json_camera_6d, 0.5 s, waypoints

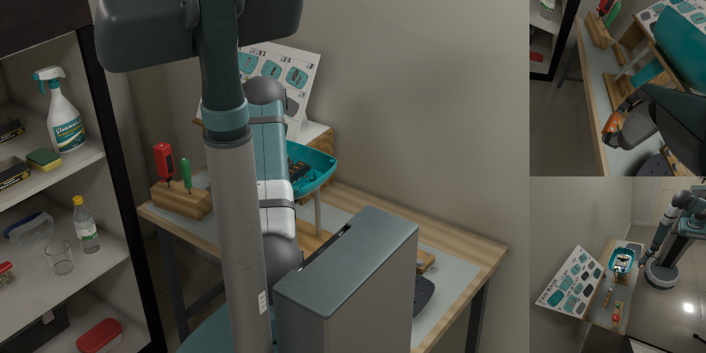R 20 216 1687, 9 83 55, -4 -54 84, 24, tips 15 19 124, 15 72 125, 7 44 63. Base. Camera 1194, -7 -84 -54
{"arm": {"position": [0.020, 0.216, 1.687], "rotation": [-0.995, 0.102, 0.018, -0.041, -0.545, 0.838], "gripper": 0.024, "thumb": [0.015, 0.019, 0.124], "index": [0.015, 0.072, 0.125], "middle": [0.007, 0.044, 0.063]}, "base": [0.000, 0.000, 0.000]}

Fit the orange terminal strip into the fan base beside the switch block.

{"arm": {"position": [0.020, 0.217, 1.688], "rotation": [-0.995, 0.101, 0.015, -0.042, -0.541, 0.840], "gripper": 0.008, "thumb": [0.017, 0.045, 0.117], "index": [0.019, 0.046, 0.117], "middle": [0.007, 0.045, 0.063]}, "base": [0.018, 0.000, 0.015]}
